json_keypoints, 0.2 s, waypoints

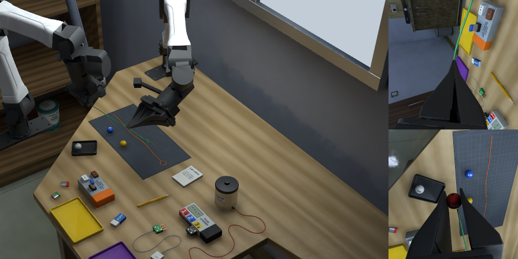R 205 -144 137, -2 23 -97, -6 97 23, 18. L 423 -127 169, 8 -91 -41, 15 42 -90, 0. Camera 1574 -878 1244, -59 51 -62, 64 77 2
{"right": {"points": [207.0, -170.9, 253.4, 206.1, -162.3, 132.2, 204.0, -125.1, 140.9]}, "left": {"points": [413.6, -17.8, 218.1, 424.2, -122.6, 159.7, 421.2, -131.0, 177.6]}}

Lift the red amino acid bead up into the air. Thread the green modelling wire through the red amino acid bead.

{"right": {"points": [206.8, -169.9, 252.7, 205.2, -156.7, 132.6, 203.5, -129.2, 139.0]}, "left": {"points": [413.7, -17.8, 218.2, 424.2, -122.6, 159.8, 421.2, -131.0, 177.7]}}
